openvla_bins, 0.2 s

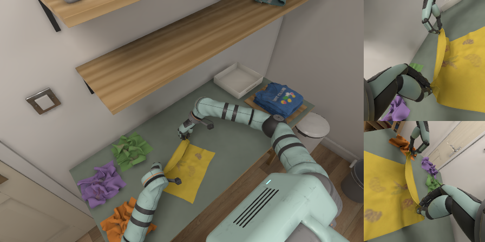R 21 79 1006, 7 61 79, -96 27 -13, 0, tips 14 36 104, 18 49 104, 4 43 105. L -92 236 891, 7 62 79, 28 74 -61, 0, tips 14 -33 103, 18 -44 104, 4 -35 103. Base. Camera 1720, -7 -62 -78

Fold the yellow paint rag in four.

141 134 127 128 126 126 0 128 128 128 128 128 128 128 128 128 143 135 126 128 125 124 2 128 128 128 128 128 128 128 128 128 128 128 128
